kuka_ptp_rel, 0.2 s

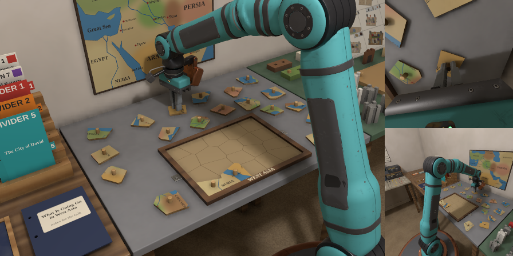R joints -33 13 103 0 64 88, 645 381 21, 0 0 -100, 82 58 0, 10. Camera -534 419 702, 83 -6 -55, -11 -99 -6

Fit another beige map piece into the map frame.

PTP_REL {A1 -0.01, A2 -1.04, A3 -1.44, A4 0.00, A5 2.47, A6 0.02}
GRIP(0.4)
